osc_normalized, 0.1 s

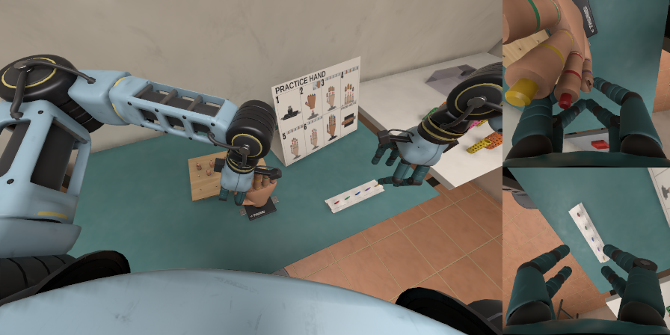R 390 -319 201, 0 0 -100, 100 -4 0, 45, tips 19 -31 131, 19 31 131, -19 31 131, -19 -31 131. L 308 79 173, -1 25 -97, -100 -5 -1, 14, tips 18 15 131, 19 -15 130, -19 -5 130, -19 5 130. Base. Camera 123 6 567, 55 6 -83, 10 -99 0

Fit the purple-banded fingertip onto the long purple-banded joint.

[0.000, 0.000, 0.000, 0.000, 0.000, 0.000, 0.19, 0.000, 0.000, 0.000, 0.000, 0.000, 0.000, 0.000, 0.000, 0.000, 0.000, 0.000, 0.000, 0.002, 0.001, -0.011, 0.000, 0.000, 0.000, 1.00, 0.000, -0.018, -0.013, 0.000, 0.023, -0.020, 0.000, 0.022, -0.022, 0.000, -0.022, -0.022, 0.000, 0.000, 0.000]
